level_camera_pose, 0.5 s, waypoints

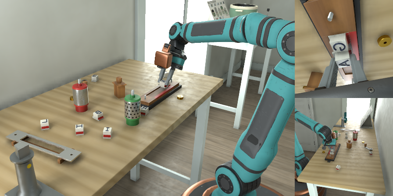R 82 461 1171, -31 90 -29, 84 11 -54, 26. Camera 518, 1 42 91, 100 -2 0
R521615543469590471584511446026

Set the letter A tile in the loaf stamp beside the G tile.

R521617544470590470584511447020
